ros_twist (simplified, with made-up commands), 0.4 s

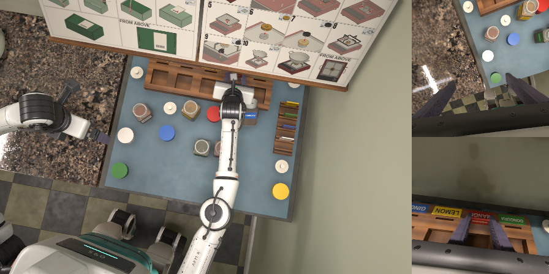R 836 -163 75, 71 13 -69, 17 -98 0, 43. L 439 175 279, 0 0 -100, 0 -100 0, 128. Base. Camera 423 -197 1158, 14 5 -99, 36 -93 1

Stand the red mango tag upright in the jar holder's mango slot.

right_twist: {linear: {x: 0.000, y: 0.000, z: 0.000}, angular: {x: 0.00, y: -0.01, z: 0.00}}
right_gripper: {position: 0.055}
left_twist: {linear: {x: 0.000, y: 0.000, z: 0.000}, angular: {x: 0.00, y: 0.00, z: 0.00}}
left_gripper: {position: 0.128}
cmd_vel: {linear: {x: 0.000, y: 0.000}, angular: {z: 0.000}}
